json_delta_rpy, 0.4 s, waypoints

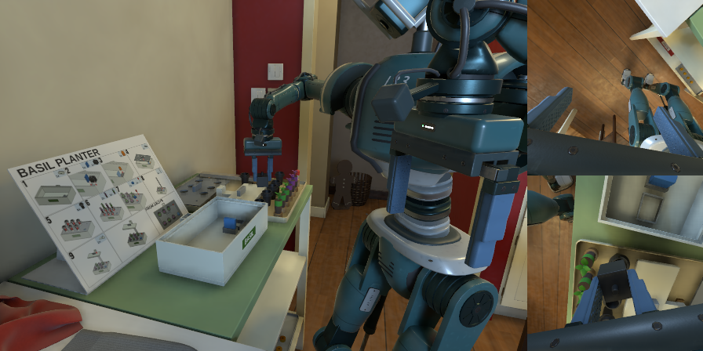R 273 -335 143, 1 0 -100, 99 -13 1, 33. L 253 329 293, 0 -1 -100, 0 -100 1, 110. Base. Camera 507 589 447, -24 -92 -30, -97 25 0

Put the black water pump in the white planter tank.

{"right": {"position": {"x": 67.4, "y": 71.7, "z": -18.7}, "rotation": {"roll": 0.3, "pitch": 0.3, "yaw": -15.3}, "grip": 0.25}, "left": {"position": {"x": 0.2, "y": 0.2, "z": -0.2}}}
